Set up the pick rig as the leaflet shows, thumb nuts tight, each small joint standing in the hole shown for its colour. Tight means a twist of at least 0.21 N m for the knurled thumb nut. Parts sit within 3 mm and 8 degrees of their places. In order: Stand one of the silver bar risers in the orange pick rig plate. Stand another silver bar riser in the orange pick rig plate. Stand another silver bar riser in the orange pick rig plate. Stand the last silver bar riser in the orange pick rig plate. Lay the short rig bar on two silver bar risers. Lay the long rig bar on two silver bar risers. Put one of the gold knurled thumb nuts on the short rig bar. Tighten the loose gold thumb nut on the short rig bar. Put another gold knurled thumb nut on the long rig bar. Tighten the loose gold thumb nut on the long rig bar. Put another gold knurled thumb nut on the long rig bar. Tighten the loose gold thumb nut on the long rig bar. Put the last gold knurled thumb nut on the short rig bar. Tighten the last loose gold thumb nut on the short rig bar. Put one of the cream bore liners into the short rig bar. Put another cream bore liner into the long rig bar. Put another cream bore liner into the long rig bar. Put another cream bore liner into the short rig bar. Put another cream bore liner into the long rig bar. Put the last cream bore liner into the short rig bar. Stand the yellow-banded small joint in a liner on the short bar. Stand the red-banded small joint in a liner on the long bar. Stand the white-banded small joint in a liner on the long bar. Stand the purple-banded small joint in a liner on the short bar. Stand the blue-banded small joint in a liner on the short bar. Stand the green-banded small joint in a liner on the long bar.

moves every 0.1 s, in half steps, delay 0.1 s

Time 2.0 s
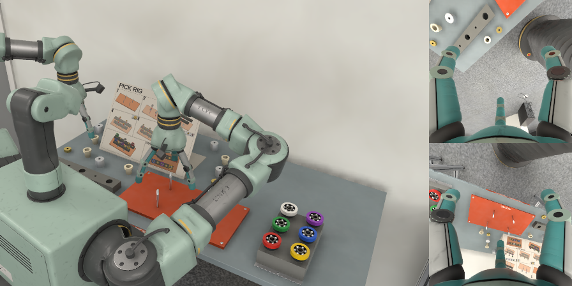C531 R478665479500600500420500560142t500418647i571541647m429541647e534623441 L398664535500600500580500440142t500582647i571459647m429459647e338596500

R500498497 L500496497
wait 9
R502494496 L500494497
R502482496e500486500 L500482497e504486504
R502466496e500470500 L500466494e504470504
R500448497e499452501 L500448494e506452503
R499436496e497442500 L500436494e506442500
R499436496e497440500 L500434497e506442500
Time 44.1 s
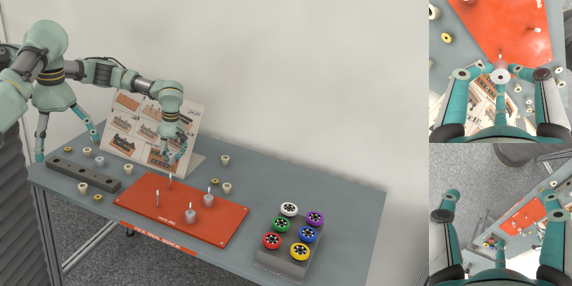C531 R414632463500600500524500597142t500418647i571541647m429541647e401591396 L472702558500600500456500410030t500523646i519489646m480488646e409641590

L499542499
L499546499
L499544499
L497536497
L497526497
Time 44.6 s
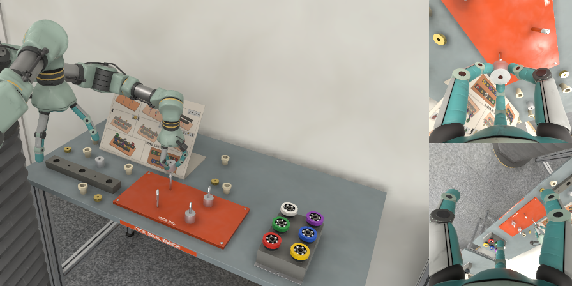C531 R414632463500600500524500597142t500418647i571541647m429541647e401591396 L473711558500600500456500410030t500523646i520489646m480488646e409645588

L496518498
L497516500
L497512500
L497508500
hold
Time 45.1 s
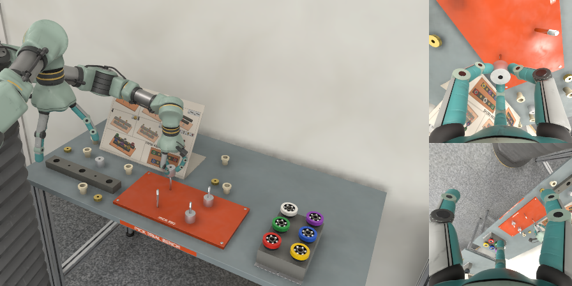C531 R414632463500600500524500597142t500418647i571541647m429541647e401591396 L473716558500600500456500410030t500523646i519489646m480488646e408647587

L497498497
hold
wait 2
L497516500
L497536500
L496562498
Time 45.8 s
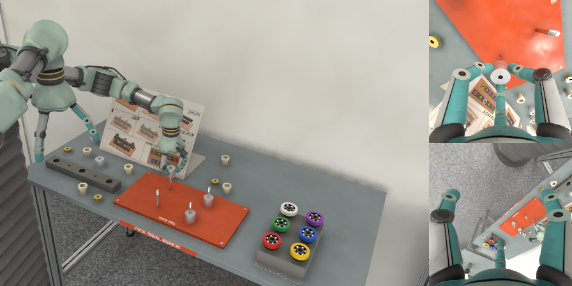C531 R414632463500600500524500597142t500418647i571541647m429541647e401591396 L473718558500600500456500410030t500523646i519489646m480488646e408649586

L496568498
L496566498
L497552500
L497532500
L497516497t500492497i491505496m509506496
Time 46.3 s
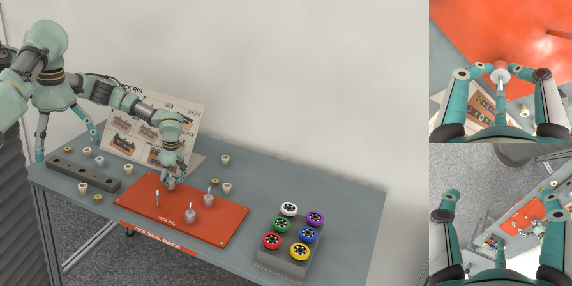C531 R414632463500600500524500597142t500418647i571541647m429541647e401591396 L473732558500600500456500410030t500523646i520488646m480488646e408655582

L497506497t500497499i497502499m503502499
Lt500501500i501500500m499500500
Lt500502500i502499500m498499500
L496496498t500503500i503498500m497498500
L497476500t500504500i503498500m497498500
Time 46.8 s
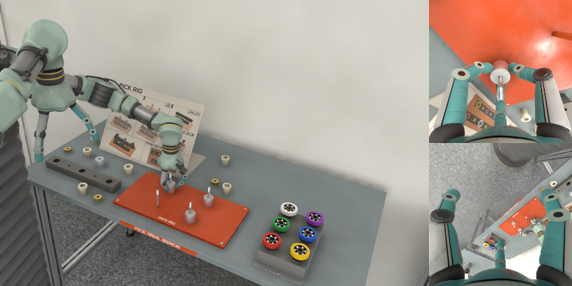C531 R414632463500600500524500597142t500418647i571541647m429541647e401591397 L473734558500600500456500410034t500525646i521487646m478487646e408656581

L496452501500504500500
L487418512500518500500t500505500i505497500m496498500e495464534
L472400523500538500500m496498500
L451392539500560500500t500503500
L431398549500574500500
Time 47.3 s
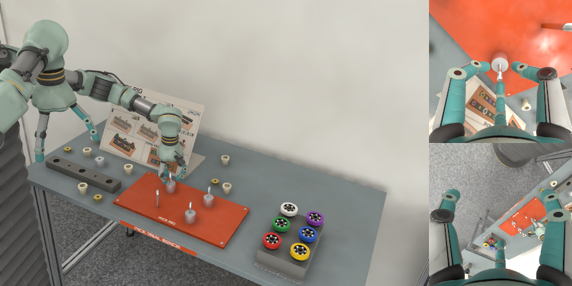C531 R414632463500600500524500597142t500418647i571541647m429541647e401591397 L471723560500600500448501414045t500531646i526485646m474485646e407650587

L411414556500580500500i501500500
L398428560500580503500
L389444560500576503500
L384452559500572503500
L380466558500564500500
